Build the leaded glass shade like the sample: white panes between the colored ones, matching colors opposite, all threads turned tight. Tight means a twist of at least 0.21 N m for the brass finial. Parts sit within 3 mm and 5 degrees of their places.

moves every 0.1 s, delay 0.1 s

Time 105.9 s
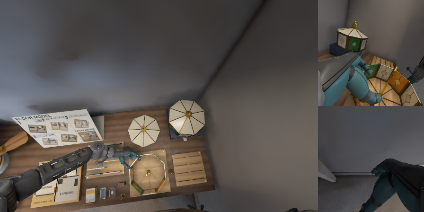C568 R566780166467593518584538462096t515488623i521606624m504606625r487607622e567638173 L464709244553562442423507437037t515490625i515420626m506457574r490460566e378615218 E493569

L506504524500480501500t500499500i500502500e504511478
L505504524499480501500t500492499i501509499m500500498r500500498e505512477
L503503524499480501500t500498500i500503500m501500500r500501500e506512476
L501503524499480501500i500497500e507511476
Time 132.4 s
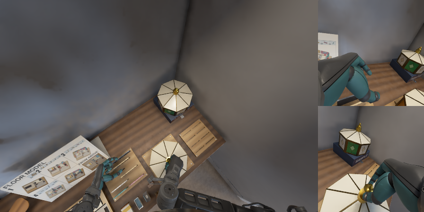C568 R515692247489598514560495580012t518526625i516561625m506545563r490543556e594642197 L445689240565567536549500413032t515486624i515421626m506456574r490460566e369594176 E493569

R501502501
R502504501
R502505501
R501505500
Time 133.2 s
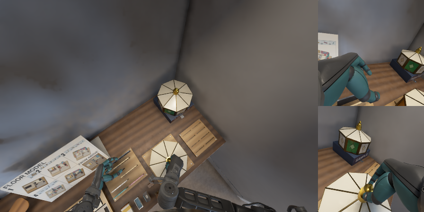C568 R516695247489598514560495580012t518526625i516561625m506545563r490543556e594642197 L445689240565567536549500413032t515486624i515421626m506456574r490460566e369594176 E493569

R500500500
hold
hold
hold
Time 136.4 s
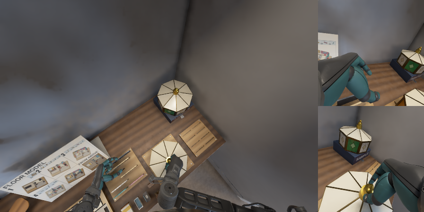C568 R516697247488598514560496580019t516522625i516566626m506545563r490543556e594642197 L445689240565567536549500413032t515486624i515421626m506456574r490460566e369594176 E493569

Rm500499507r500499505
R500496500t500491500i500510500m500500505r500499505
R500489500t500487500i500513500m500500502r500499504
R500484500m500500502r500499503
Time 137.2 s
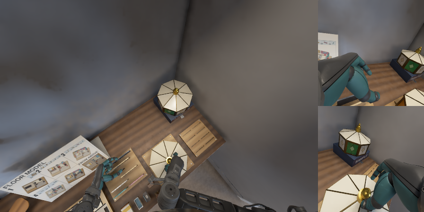C568 R516691247488598514560496580040t515509625i515585626m506543574r490541566e595641196 L445689240565567536549500413032t515486624i515421626m506456574r490460566e369594176 E493569

hold
Ri500501500
Rt500497500i501504500m500500504
Rt500491501i503510501m499502521
Rt500485500i505513500m498523542
Rt500483498i506516498m499555545
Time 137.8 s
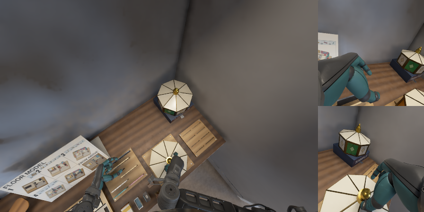C568 R516690247488598514560496580046t515505625i516590626m506543581r490541566e595641196 L445689240565567536549500413032t515486624i515421626m506456574r490460566e369594176 E493569

Ri506511498m501554529
Rm502538510
Rm501518500
hold
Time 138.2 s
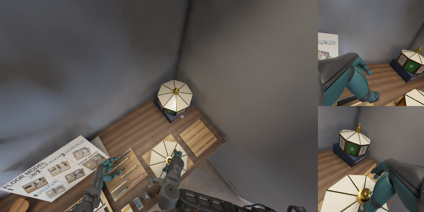C568 R516690247488598514560496580096t515489623i523606624m506597626r490541566e595641196 L445689240565567536549500413032t515486624i515421626m506456574r490460566e369594176 E493569

Rm500505499
hold
hold
R500500500501495500500t500516501i500489501m500489500
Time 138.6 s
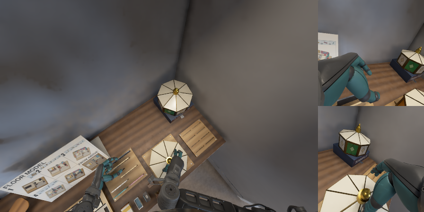C568 R516690247488598514560496580096t515488623i524606624m506606625r490541566e595641196 L445689240565567536549500413032t515486624i515421626m506456574r490460566e369594176 E493569

R500500500501489499500t500517501i500488501m500488500
R501501500501484498500t500515501i500487500m500488500
R500501500500481498500t500513500i500489500m500488500
R500501500500480498500t500514500i500488500m500488500
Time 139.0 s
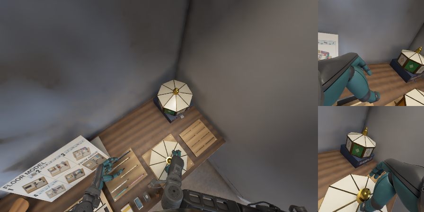C568 R516691247488598513546494589073t515505624i524592625m506594625r490541566e599640198 L445689240565567536549500413032t515486624i515421626m506456574r490460566e369594176 E493569

R500501500500480497500t500507500i500488500m500488500e520493518
R500501501501480497500t500504500i500490500m500489500
R500501501501479498500t500502500i500495500m500495500
R500501500501479498500i500497500m500495500
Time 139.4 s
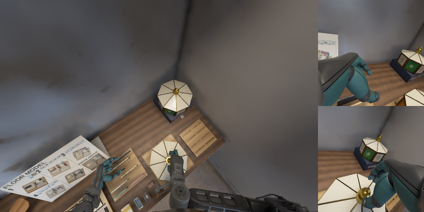C568 R516691247488599511519492598048t515515624i524578626m506579625r490541566e606638205 L445689240565567536549500413032t515486624i515421626m506456574r490460566e369594176 E493569

R500501500500480497500t500499500i500499500m501500500
R499501500500480497500t500503500i500496500m500497500
R499501500500480498500t500502500i500499500m500499500
R500501500501479498500t500506499i500497499m500497499
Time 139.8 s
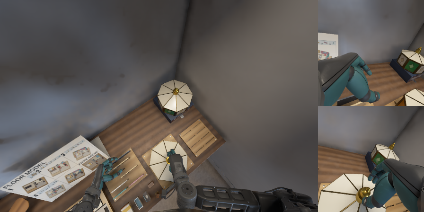C568 R516691247490599508489491599044t515517624i524575626m506576625r490541566e613634211 L445689240565567536549500413032t515486624i515421626m506456574r490460566e369594176 E493569

R500501500501479498500t500501500i500501500m501500500
R500502500500480497500m500501500
R499503500500480497500
R499505500500480498500i500501500
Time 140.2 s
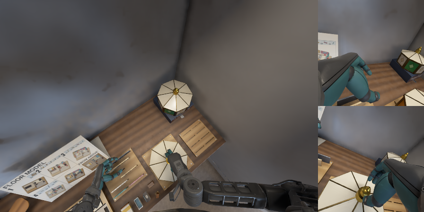C568 R516692247492600506461491592041t515519624i524575625m507576625r490541566e619629218 L445689240565567536549500413032t515486624i515421626m506456574r490460566e369594176 E493569

R500507501501480498500
R500509501501480498500
R499509500500480498500
R499508500500483498500
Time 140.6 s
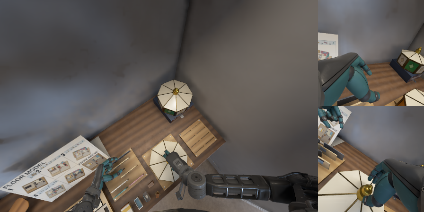C568 R515695247494600505437492577042t515518624i524575625m506576625r490541566e622625225 L445689240565567536549500413032t515486624i515421626m506456574r490460566e369594176 E493569

R500506500500488498500
R500504500500493499500
R500501500
hold
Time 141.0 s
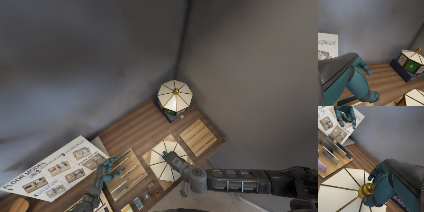C568 R515697247495600504425494566042t515518624i524575625m506576625r490541566e623623230 L445689240565567536549500413032t515486624i515421626m506456574r490460566e369594176 E493569

hold
Rt500512500i500488500m500489500
hold
Rt500511500i500489500m500488500
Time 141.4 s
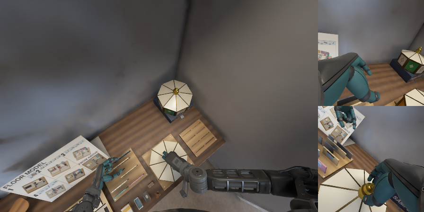C568 R515697247495600504425494566032t515523625i524570626m506571625r490541566e623623230 L445689240565567536549500413032t515486624i515421626m506456574r490460566e369594176 E493569

Rt500503499i500498499m500498499
Rt501510497i499496498m500498498r500500498
Rt501517494i498493497m500495497r500500497
R499500500499511500500t501510497i499495499m500497499
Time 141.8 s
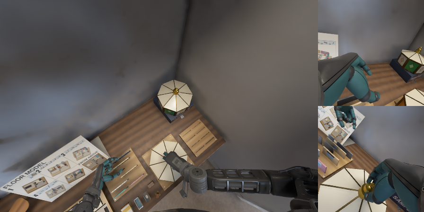C568 R515697247495600504425494566021t515529624i524565625m506565624r490541565e623623230 L445689240565567536549500413032t515486624i515421626m506456574r490460566e369594176 E493569

R498499501499529500500t501510497i499494499m500496499r500500497
R498499502499543500500t501513497r500500497
R499499502500548499500t502516495i499493498m500495498
R499500502500549499500t503518494i499493498m500495498r500500497
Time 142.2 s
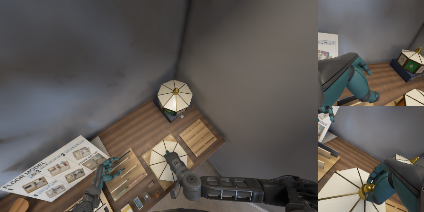C568 R515697247497600504459495591020t514529624i524564625m506564624r490541561e618629222 L445689240565567536549500413032t515486624i515421626m506456574r490460566e369594176 E493569

R499500502500550499500t504520494m500494498
R499499501500540499500i499493498r500501497
R499499501500521499500t504519494
hold
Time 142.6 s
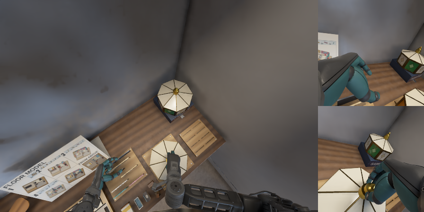C568 R515697247500600504517496599019t514530624i524563625m506564624r490541558e602640207 L445689240565567536549500413032t515486624i515421626m506456574r490460566e369594176 E493569

R500499502501501500500r500501499
hold
hold
R500499503500519500500
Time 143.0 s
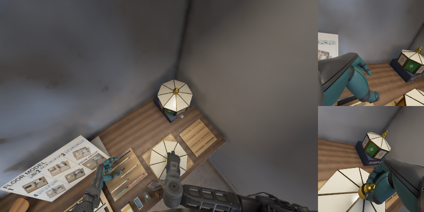C568 R515697247500600505519495598019t514529624i524563625m506564624r490542556e601641206 L445689240565567536549500413032t515486624i515421626m506456574r490460566e369594176 E493569

R499498503500538500500e454511465
R499498503500548499500e436509448
R501498503500549499500t504515495i499495498m500496498r500501499
R501498502500549499500t502505499i500498499m500498499r500501500
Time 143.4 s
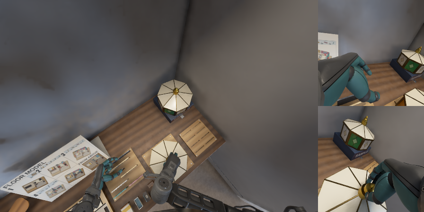C568 R515697247502600504563496577019t514529624i524563625m506564624r490542556e586643194 L445689240565567536549500413032t515486624i515421626m506456574r490460566e369594176 E493569

R501498502500546499500t500499500i500501500m500501500r500499500
R501498501500530499500t500497500i500504500m500503500r500499501
R500499501500513499500t501496500i500506500m500505500
Rt502490500i500511501m500512501r500499504
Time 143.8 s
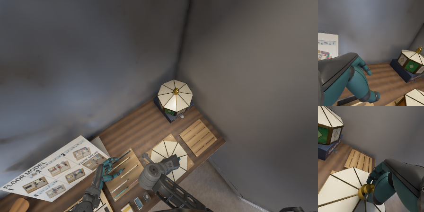C568 R516697247504600502593495536025t513526624i524566625m506566624r490542556e565644185 L445689240565567536549500413032t515486624i515421626m506456574r490460566e369594176 E493569

Rt502490500m500509501r500499505
R500500500t501494500r500498506
R500500500500498500500t500499500m500501500r500499506
R500501499501481500500
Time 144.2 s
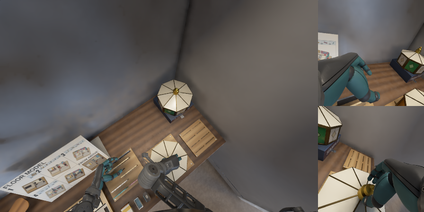C568 R516697247505600502594495535044t515517624i524575626m506576625r490540562e564644185 L445689240565567536549500413032t515486624i515421626m506456574r490460566e369594176 E493569

R500501499501460500500e550501510
R503501498500445500500e564495508
R502500500500441500500
R500500499500441501500
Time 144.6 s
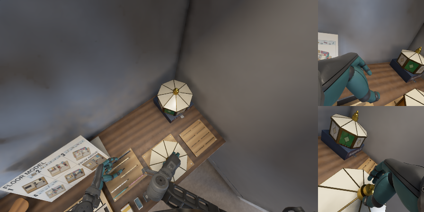C568 R516697247503600504560494580043t515518624i524575626m506576625r490540565e579643188 L445689240565567536548500413032t515486624i515421626m506456574r490460566e369594176 E493569

R500500501500441501500t500504500i499495499m500497500r500500501
R500500501500441501500t500512500i499487499m500488500
R500500501500441501500t500512500i500487500
R500500501500442501500t500505500i500497500m500496500
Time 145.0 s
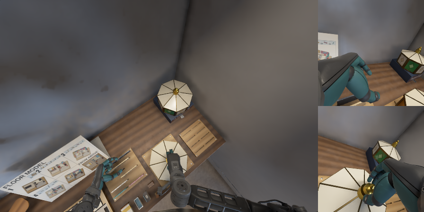C568 R516697247500600506482494598029t515524624i524567625m507569625r490540566e607637201 L445689240565567536548500413032t515486624i515421626m506456574r490460566e369594176 E493569

R500500502500445501500t500505499i500500499m500500499r500500499
R500500501500478501500t501512496i499496498m500497498r500500497
R499499501500522501500t501519494i499492498m499493497
R497499498499551501500t500517495i499493498r500500497
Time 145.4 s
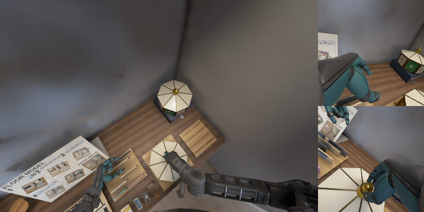C568 R516698248497600505437495578021t516529624i524566625m506564624r490540565e622627218 L446689240565567536549500413032t515486624i515421626m506456574r490460566e369594176 E493569

R497498500500559501500t503515496i499492498r500500497
R498498501500560500500t506515496r500500497
R498498501500560500500t507518494i498490497m500494498r500500497
R498498502500560500500t507519494i498489497r500500497
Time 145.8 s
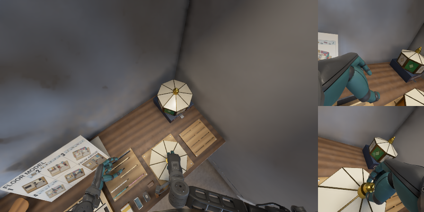C568 R516698247500600505511495599018t512530623i524565625m506562623r490540561e604637198 L445689240565567536549500413032t515486624i515421626m506456574r490460566e369594176 E493569

R498498502500560499500t506516496i499490498m500495499
R498499502500560499500t502507498i500496499m500498499r500500501
R499499502500558499500t500499500i500501500m500502500e427502485
R499499502501524499500t500498500i500504500m500504500
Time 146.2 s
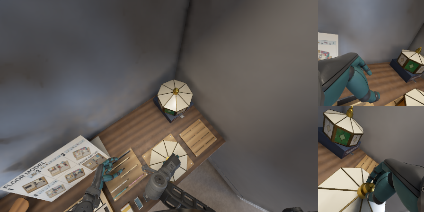C568 R516698246503600503580495559018t511529624i524564625m506562623r490540559e575642184 L445689240565567536549500413032t515486624i515421626m506456574r490460566e369594176 E493569

R500499502501479500500t501496500i500506500m500506500
R502499501501450500500t502490500i500511500m500511500r500500502
R502500500500442500500t503489500i500508500m500510501r500500504e573495524
R500500501500441500500t503491500r500500504
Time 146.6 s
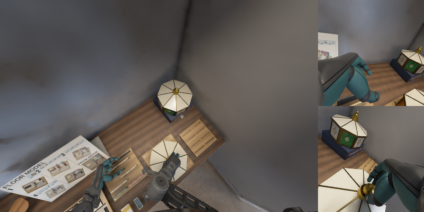C568 R516697247503600505560494580035t513522624i524573625m506571624r490540561e578642184 L445689240565567536549500413032t515486624i515421626m506456574r490460566e369594176 E493569

R501500501500441500500t502505501i500497501m501499502r500500504
R500500501500442501500t501514501i500489501m501490501
R499500501500442501500i500488500m500489500
R500500501500441501500t500503499i499497499m500498499
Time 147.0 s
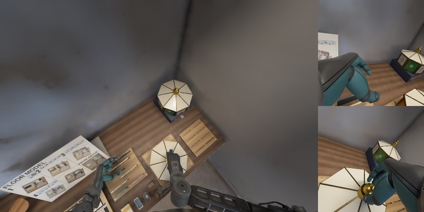C568 R516697247499600506482494598028t515525625i524569626m507569626r490540566e606637199 L445689240565567536548500413032t515486624i515421626m506456574r490460566e369594176 E493569

R501500502500444501500t500507498i499498499m500499499r500500499
R501500503500479501500t500514495i499496498m500497498r500500497
R499500501499522501500t501520493i499491497m500492497
R496500498499551501500t501519494r500500497
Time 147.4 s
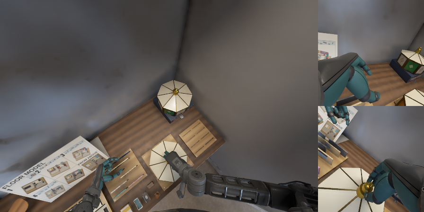C568 R516698247497600505437494578020t515530624i523565625m506565624r490540564e622627217 L446689240565567536549500413032t515486624i515421626m506456574r490460566e369594176 E493569

R497498501500559501500t504518495i499490498m500494499r500500497
R498498501500561500500t507517495
R498498502500561500500t508518495r500500497
R497499502500561500500t508518494i498491497r500500497
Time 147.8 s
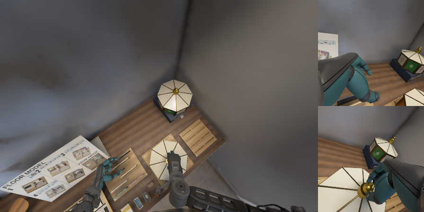C568 R516697247500600505511495599017t512531623i524564625m506562624r490540561e604637197 L445689240565567536549500413032t515486624i515421626m506456574r490460566e369594176 E493569

R498499502501561500500t507516495i498493497m499497498e422512470
R498499502500561499500t503507498i499497499m500499499r500500501
R498499503500558499500t500499500i501501500m500501500r500500502
R499499503500524499500t500498500i501503501m501503501e469501496
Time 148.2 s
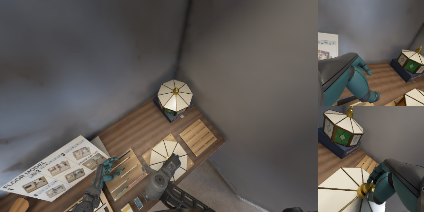C568 R516698246503600503580495560019t512529624i523564625m506562623r490540559e575642183 L445689240565567536549500413032t515486624i515421626m506456574r490460566e369594176 E493569

R500499502501480500500t501496500i501505500m500505500
R502499501501451500500t502489500i500511500m500511500r500500502
R501500500500443500500t503489500i500509500m500511501r500500504e573495523
R500500501500441500500t503492500m500508501r500500504
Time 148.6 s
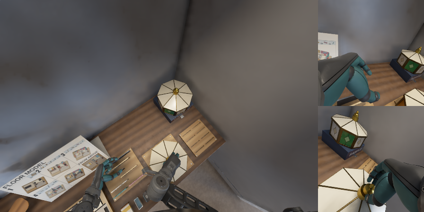C568 R516697247503600505560495580035t512522624i524572625m506571624r490540561e578642184 L445689240565567536549500413032t515486624i515421626m506456574r490460566e369594176 E493569

R501500500500441500500t502505501i500497500m500498501r500500504
R500500500500442501500t501514500i500489500m500489500
R500501501500442501500t501513500i500488500m500489500
R500501502500442501500t500502500i499499500m500499500
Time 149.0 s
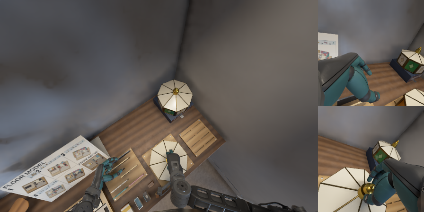C568 R515697247500600506482494598028t515526624i524569625m506569625r490540566e606636199 L445689240565567536548500413032t515486624i515421626m506456574r490460566e369594176 E493569

R500500502500445501500t500506498i499499499m500499499r500500499
R500499503500479501500t500514496i499497498m500497498r500500497
R499499501499522501500t502520494i499492498m499492497
R496499498499551502500r500500497
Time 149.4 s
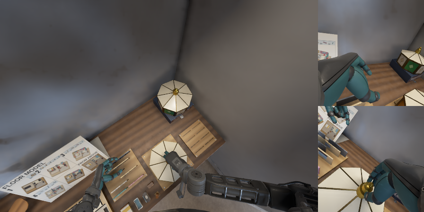C568 R516698248498600505437495577020t515530623i523566624m506565624r490540564e621627217 L446689240565567536549500413032t515486624i515421626m506456574r490460566e369594176 E493569

R497499500500560501500t504518495i499491498m500494499r500500497
R497499501500561500500t506518495i499491498
R497498502500561500500i499490498r500500497
R497499502500561500500t507519494r500500497
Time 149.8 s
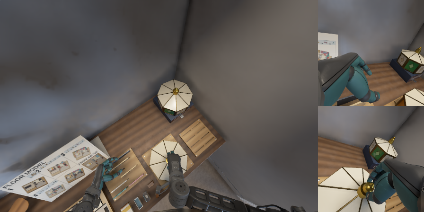C568 R516698247501600505510495599017t512531624i524565625m506562624r490540561e604637197 L445689240565567536549500413032t515486624i515421626m506456574r490460566e369594176 E493569

R497499502501561500500t507516495i499493498e422512470
R498499502500561499500t503507498i499497499m500498499r500500501
R498499503500560499500t500499500i500501500m500501500r500500502e426503490
R498499502500543499500t500498500i500504500m500503500
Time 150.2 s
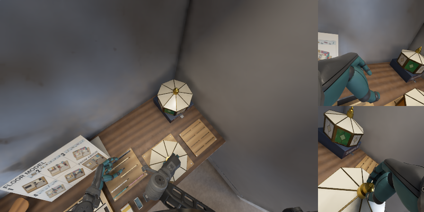C568 R516698246504600503580495560018t511529624i523564625m506562624r490540559e575642183 L445689240565567536549500413032t515486624i515421626m506456574r490460566e369594176 E493569

R499499502500521500500t501496500i500506500m500505500e478501503
R501500500500506500500t503490500i500510500m500511500r500500502
Rt505489500m500511500r500500504
Rt504491500m500508501r500500504
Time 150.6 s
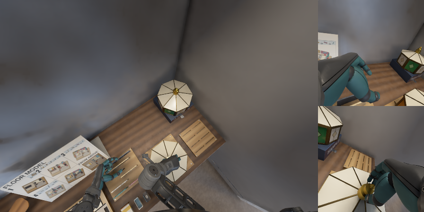C568 R516697247504600502593495536034t512522624i524572625m507571624r490540561e563642183 L445689240565567536549500413032t515486624i515421626m506456574r490460566e369594176 E493569

R500500500500499500500t502497500r500500503
R500500500500482500500t500500501r500500502
R500500500500460500500t500502501
R501500500500446500500
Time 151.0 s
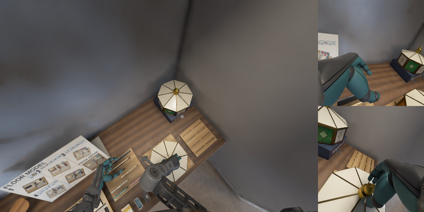C568 R515698247504600503586495550044t515517624i524575625m507576625r490540565e566643183 L445689240565567536549500413032t515486624i515421626m506456574r490460566e369594176 E493569

R501499500500442500500t500501500e573495524
R500499501500442500500
R501500500500442501500t500504499i500497500m500497500
R500501500500441501500t500512500i500489501m500489501
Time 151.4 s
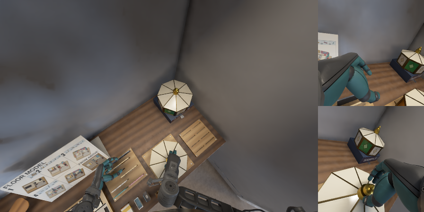C568 R516697247502600505523495597042t515518625i524575625m507576625r490540566e593641192 L445689240565567536548500413032t515486624i515421626m506456574r490460566e369594176 E493569

R500500501500441501500t500512500m500489500
R500500502500442501500t500504500i500495500m500495500
R500500502499445502500t500506499i500498499m500497499r500500499
R501500502500479501500t500514496i499496498m499495498r500500497
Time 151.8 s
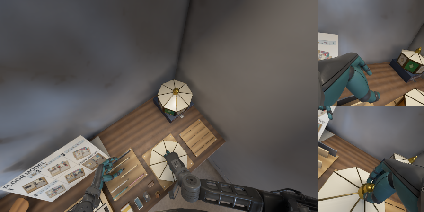C568 R515698247498600505445495583024t516526625i524566626m507566625r490540566e617631211 L445689240565567536549500413032t515486624i515421626m506456574r490460566e369594176 E493569

R499499501500522501500t501521493i499491497m499491496
R496499497499551501500r500500497
R497498500500559501500t505519494i499489497m500494498r500500497
R497498501500561500500
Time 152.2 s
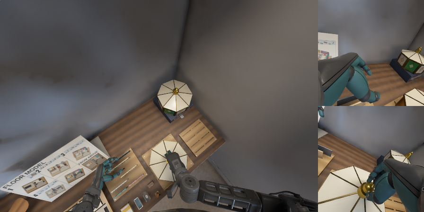C568 R516698247499600505471495596017t511531623i524565625m506562623r490540562e615632208 L445689240565567536549500413032t515486624i515421626m506456574r490460566e369594176 E493569

R497498501501561500500t508518494r500500497
R497498501501561500500t508519494r500501497e426518462
R497498502501561500500t507517495i498492498
R497498503500561500500t503507498i499497499m500498499r500500501
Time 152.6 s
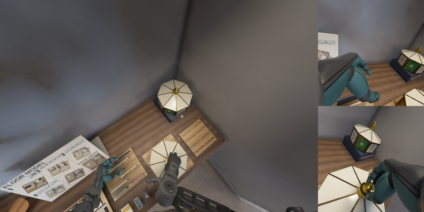C568 R516698246503600504551495586017t512531624i524564625m506561624r490541559e590641189 L445689240565567536549500413032t515486624i515421626m506456574r490460566e369594176 E493569

R498498503500558499500t500499500i500501500m500501500e426502486
R498498503500523499500t500497500i501503500m500503500
R499498503501480500500t501496500i501505500m500505500
R502500501501451500500t503489500i500511500m500511500r500500503
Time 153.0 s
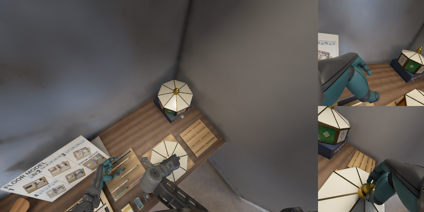C568 R515697247504600502586495551023t510527624i524566625m506565624r490540560e567643183 L445689240565567536549500413032t515486624i515421626m506456574r490460566e369594176 E493569

R501500500500443500500t504489500i500508500m500512501r500500504e573495523
R500500500500441500500t503492500m500508501r500500505
R501500500500441501500t502505501i499497501m500498501r500500504
R501500500500442501500t501514501i499489501m500489501
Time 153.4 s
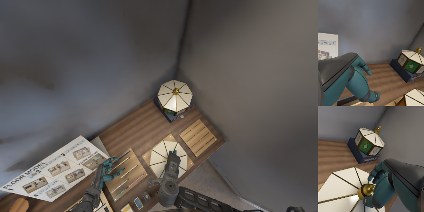C568 R516697247502600505523494597043t514517624i524575625m506576625r490540564e593641191 L445689240565567536548500413032t515486624i515421626m506456574r490460566e369594176 E493569

R500500501500442501500i499489500m500489500
R499501502500442501500t500504499i500498499m500498499
R500500502499444501500t500509497i500496498m500497498r500500498
R500500503499479501500t501517495i499493498m500494498r500500497
